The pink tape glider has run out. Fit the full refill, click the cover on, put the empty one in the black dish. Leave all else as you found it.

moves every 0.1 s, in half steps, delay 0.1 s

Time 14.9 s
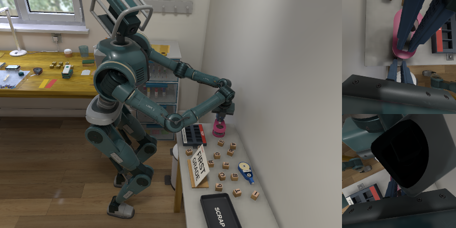C535 R577695514505594534599500486010e512667458 L580708521494589455401500514011e524663592

R426486482e467526447
R409490477e460516424 L500500500
R399494476e456504414
R400498476e456494416
R418508482501498503500e460500436
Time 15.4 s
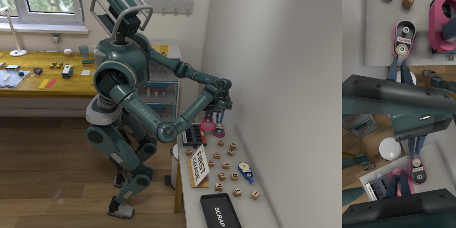C535 R558692509506594534599499486010e505671444 L580708521494589455401500514011e524663591

R439520487
R466532493
R489538496
R498536499
R500528500
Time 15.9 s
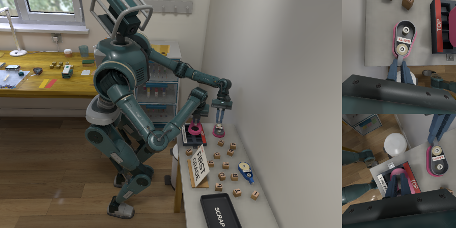C535 R544697505504594534599500486010e496673433 L580708521494589455401500514011e524663592

R500516500
R501508498
R501504498
hold
L500500500
